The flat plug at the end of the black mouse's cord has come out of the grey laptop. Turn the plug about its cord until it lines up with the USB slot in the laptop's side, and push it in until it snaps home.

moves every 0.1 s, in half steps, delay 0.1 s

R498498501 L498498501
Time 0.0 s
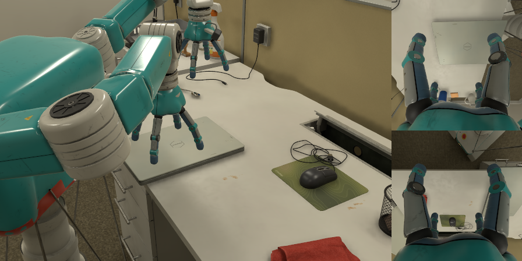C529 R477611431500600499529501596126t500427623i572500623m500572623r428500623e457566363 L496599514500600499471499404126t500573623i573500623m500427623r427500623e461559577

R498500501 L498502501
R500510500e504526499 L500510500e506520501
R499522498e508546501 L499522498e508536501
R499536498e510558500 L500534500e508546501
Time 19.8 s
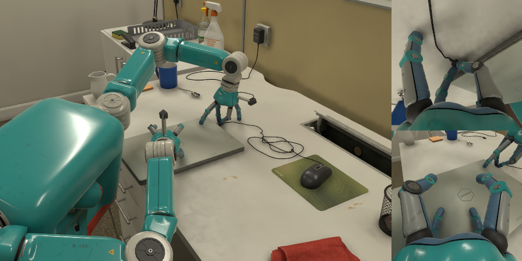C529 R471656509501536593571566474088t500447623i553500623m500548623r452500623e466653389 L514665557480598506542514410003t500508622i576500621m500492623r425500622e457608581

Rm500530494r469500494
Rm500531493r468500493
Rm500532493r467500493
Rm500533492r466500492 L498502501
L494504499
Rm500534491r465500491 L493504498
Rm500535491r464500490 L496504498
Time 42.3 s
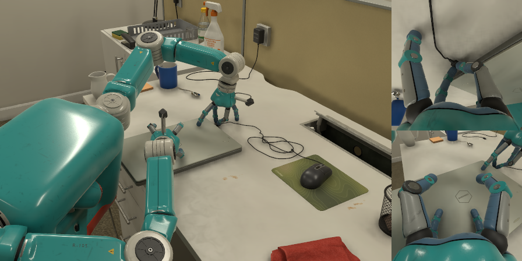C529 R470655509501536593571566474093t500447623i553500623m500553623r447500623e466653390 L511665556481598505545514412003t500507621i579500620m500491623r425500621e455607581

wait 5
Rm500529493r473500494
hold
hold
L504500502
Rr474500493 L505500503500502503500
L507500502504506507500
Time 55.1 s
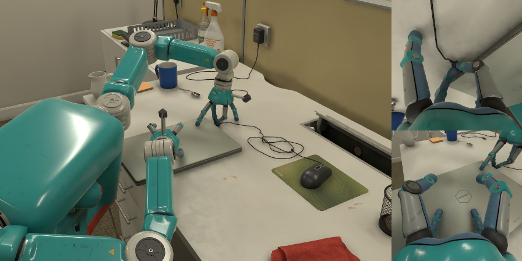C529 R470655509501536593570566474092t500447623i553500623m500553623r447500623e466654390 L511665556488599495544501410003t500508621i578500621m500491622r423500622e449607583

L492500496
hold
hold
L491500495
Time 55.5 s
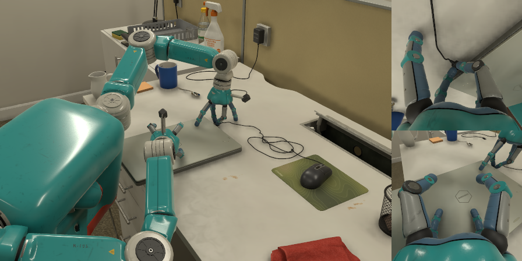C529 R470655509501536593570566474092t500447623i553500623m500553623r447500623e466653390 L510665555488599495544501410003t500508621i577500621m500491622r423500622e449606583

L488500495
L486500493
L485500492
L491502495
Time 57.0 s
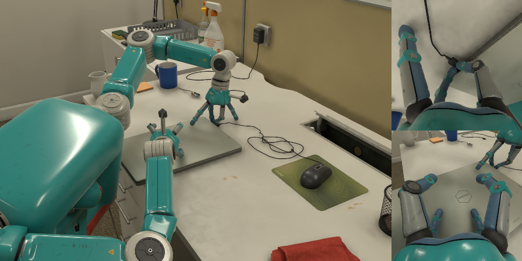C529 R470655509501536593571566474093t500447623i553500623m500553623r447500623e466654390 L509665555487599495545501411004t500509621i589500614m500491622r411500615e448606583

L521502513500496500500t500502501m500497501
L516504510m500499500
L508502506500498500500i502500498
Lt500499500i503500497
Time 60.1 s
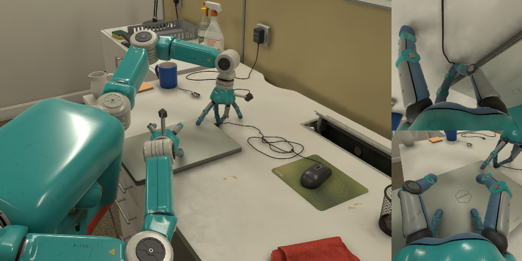C529 R470655509502536593570566473092t500447623i553500623m500553623r447500623e466654390 L513665556489599495548500412000t500503622i586500616m500495623r415500617e450606583

Lt500494497m500510495r497500498
Rr482500497 Lt500493496i502500499m500511494
L485502492t500492496m500513493
L482502491t500491495m500514492
L480502488t500490494i501500499m500515491r500500501
Rr483500497 Lt500489493i501500499m500516489r501500501
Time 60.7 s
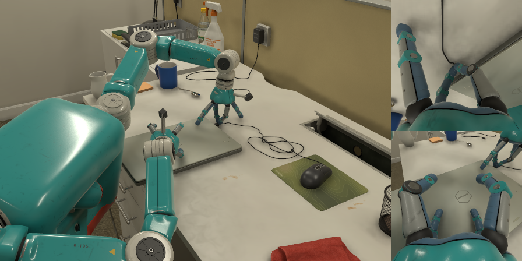C529 R470655509502536593570566473092t500447623i553500623m500553624r447500623e466654390 L513665556490599495548500412000t500502623i589500614m500495623r412500615e449606583

Lm500518489r502500501
Lt500488492i499500501m500518488r501500500
Rm500523494 Lt500489493i497500502m500517489r501500501
L488504495t500491494i497500502m500514491
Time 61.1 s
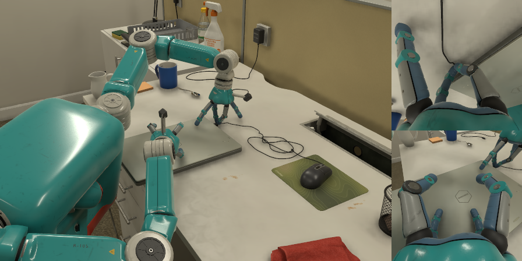C529 R470655509502536593570566473092t500447623i553500623m500553623r447500623e466654390 L512665556489599495548501412000t500502623i589500615m500494623r413500616e449606583

L492504496t500499497i500500499m500506495r498500499
L496504498t500515501i506500495m500489500r494500495
L500504500t500522501i509500493m500477501r491500493
R506530501 L504500502t500527502i507500495m500474502
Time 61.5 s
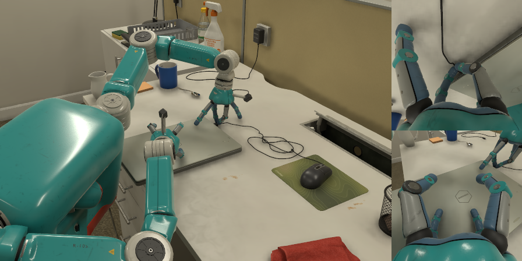C529 R470655509501536593570566474092t500447623i553500623m500553623r447500623e466654390 L512666556488599494548501412010t500513622i592500612m500489621r409500613e450607583

R504514499r483500497 L503486503i504500496m500475502r495500496
R506494492m500523495 L501470502t500508500m500489500
R507470471r484500497 L497450500m500498500
R507454450r490500498e511472454 L496436498
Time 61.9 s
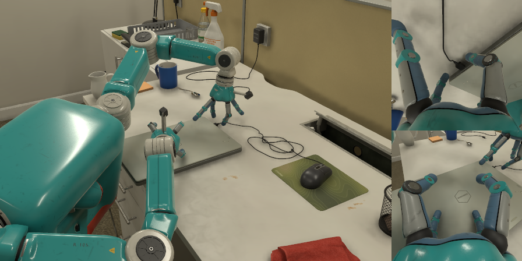C529 R471653507502538592570566472107t500447623i553500623m500568621r434500622e467652388 L512660556487599494548501412049t500530623i593500611m500468623r404500609e450606582

R508450434m500499500r507500501 L493436495i502500498
R508460425m500484504r513500502 L491442495i502500498
R506470430m500481504r514500502 L492456496i502500498
R504478442m500485503 L495468497i502500498
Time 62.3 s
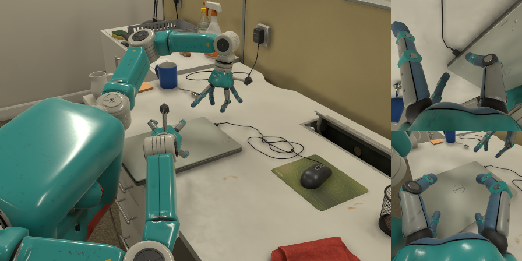C529 R473644492502538593570566472101t500447623i553500623m500561622r443500623e468648375 L511648555487599494548501412047t500530623i592500612m500470623r404500609e450606582

R504486458 L496484498i502500498
R504490471 L497494500i502500498
R501494486m500498500
R499496496
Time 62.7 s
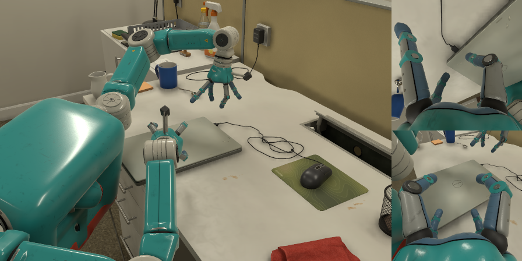C529 R474642485502538593570566472093t500447623i553500623m500554623r446500623e468648369 L510646555487599494548501412047t500530623i590500614m500470623r404500609e450605582

Li504500497
hold
hold
Li503500497
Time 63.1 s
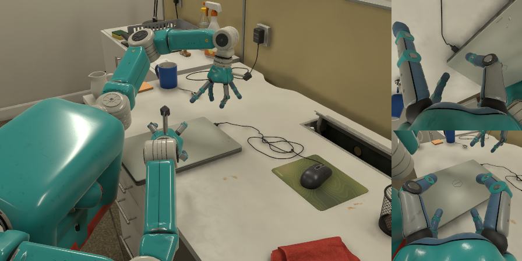C529 R474642485501538593570566472093t500447623i553500623m500553623r446500623e468648369 L510646555487599494548501412047t500530623i593500611m500470623r404500609e450605582

L499496498i503500497
Li503500497
Li502500498
hold
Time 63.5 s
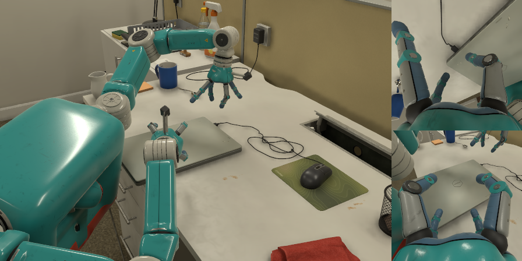C529 R474642485501538593570566472093t500447623i553500623m500553623r446500623e468648369 L510646555487599494548501412047t500530623i593500612m500470623r404500609e450605582

hold
Li502500498
Li504500496
hold
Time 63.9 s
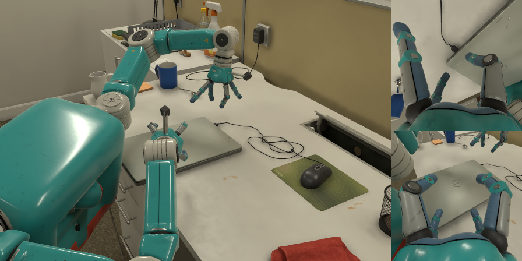C529 R474642485501538593570566472093t500447623i553500623m500553623r446500623e468648369 L510646555487599494548501412047t500530623i591500613m500470623r404500609e450605582

hold
hold
hold
hold
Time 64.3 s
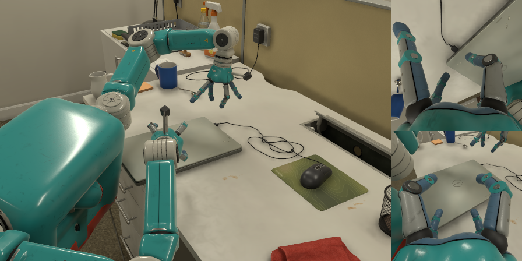C529 R474642485501538593570566472093t500447623i553500623m500553623r446500623e468648369 L510646555487599494548501412047t500530623i592500612m500470623r404500609e450605582

done
